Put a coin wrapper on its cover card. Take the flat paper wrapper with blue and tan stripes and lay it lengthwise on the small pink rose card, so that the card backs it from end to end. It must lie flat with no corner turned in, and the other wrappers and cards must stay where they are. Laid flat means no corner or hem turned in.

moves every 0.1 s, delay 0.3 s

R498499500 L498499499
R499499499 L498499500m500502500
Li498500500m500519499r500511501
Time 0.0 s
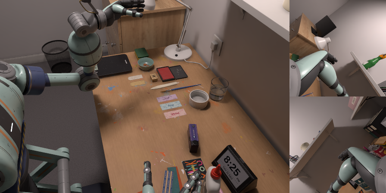C543 R513626323530499595595489470096t515488623i521606624m504606625r487607622e435699264 L495587457600498495495494400096t515512623i521394624m504394625r487393622e433664455

Li496500500m500544485r500542494
Li495500500m502554462r502563467
Lm502539457r503549448
Li498500500m502516471r502521457
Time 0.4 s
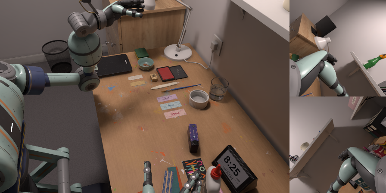C543 R514626323530499595595489470096t515488623i521606624m504606625r487607622e435699264 L495587457600498495495494400085t515512623i518395624m504430616r487425619e433664455

Lr501502478
Lm500501494r500500492
L499499499i500501500m500500495r500500497
L501501493501503500500t500497501i500504501
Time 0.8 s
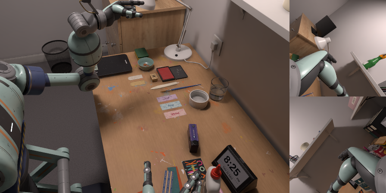C543 R513626323531499595595489470096t515488623i521606624m504606625r487607622e435699264 L495587457600498495495494400072t515512623i515395624m506456579r490460569e433664455

L503505484502507501500t500493501i500506501
L506511474504511502500t500490501i500508501
L508517465505514503500t500489500i500510500e494517493
L510521460506516504500t500491499i500510497e492518493
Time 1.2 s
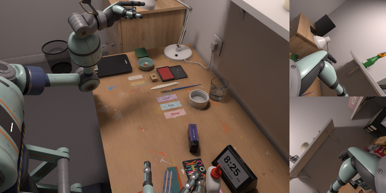C543 R513626323531499595595489470096t515488623i521606624m504606625r487607622e435699264 L496588454600499491491495401066t515509624i515399625m506456574r490460566e433666454

L510523459506517504500t500491494i500510491e491519492
L510525459506518504500t500490488i500510487
L511527460506518504500t500489484i500509486
L511529461506517504500t500494490i500503492
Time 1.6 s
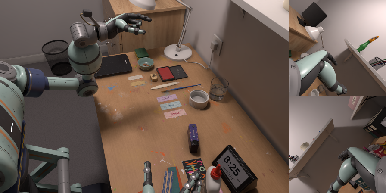C543 R514626323531499595595489470096t515488623i521606624m504606625r487607622e435699264 L501598437595506469469502405045t515495623i516414621m506456574r490460566e430672451

L511531462506517504500t500496494i500503496
L511533461507517504500t499500500i500500501r500500499e486515498
L511533462507517504500t500499500i500501500m500500499
L510534464507517505500t500498499i500502500m501500500
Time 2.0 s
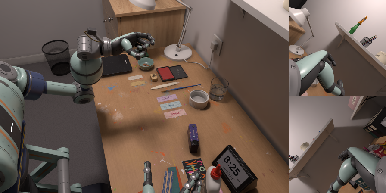C543 R514626323531499595595489470096t515488623i521606624m504606625r487607622e435699264 L506613417581517444442508419030t516484608i516422608m506456574r490460566e426680448

L510535465507516505500t500500499i500500499m500500499
L510537465507516505500i500499500
L510538465507516505500t501499499i500501499m500500501r500500501
L510538467508516505500m500500501
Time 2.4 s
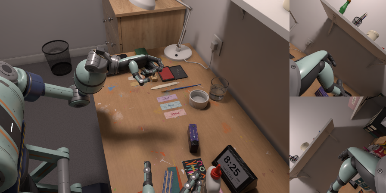C543 R513626323531499595595489470096t515488623i521606624m504606625r487607622e435699264 L510627402566527430426511434029t515483607i516423608m507456574r490460566e421685447

L510539468509516506500
L509538469510515506500
L508537470511514506500
L507536472512513505500
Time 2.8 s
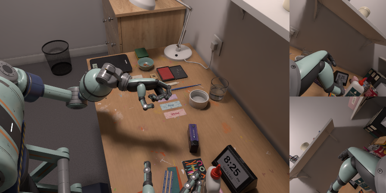C543 R513626323531499595595489470096t515488623i521606624m504606625r487607622e435699264 L514645387545541421411511455027t516482606i516424607m506456574r490460566e420686447

L507535474513513505500
L506535475514512505500
L505533477514511505500e518487495
L504531478514511505500
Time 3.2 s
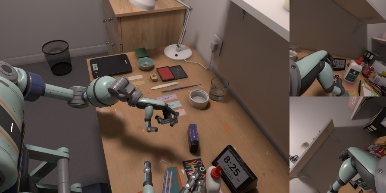C543 R513626323531499595595489470096t515488623i521606624m504606625r487607622e435699264 L517662375525558422403510476027t517482606i516424607m506456574r490460566e424683446

L504529480515510504500
L504528481516510503500
L503528482516509502500
L502526483516508502500
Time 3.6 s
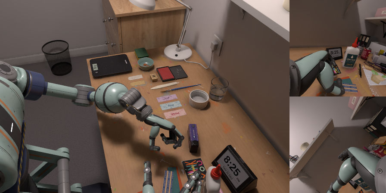C543 R514626323531499595595489470096t515488623i521606624m504606625r487607622e435700264 L519677366509574434400506494027t517482606i516424607m506456574r490460566e431679443

L501524484517508501500
L501522486517508500500
L501521486517507500500
L501518488514506500500
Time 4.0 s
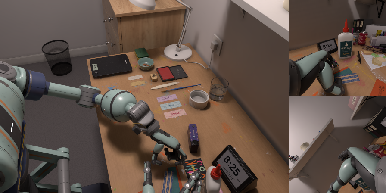C543 R514626323531499595595489470096t515488623i521606624m504606625r487607622e435700264 L520691359498590456401503510027t517482606i516424607m506456574r490460566e437675437

L500514491511505500500
L499507495507503499500
R498499500 L498502498
L498500500501500500500
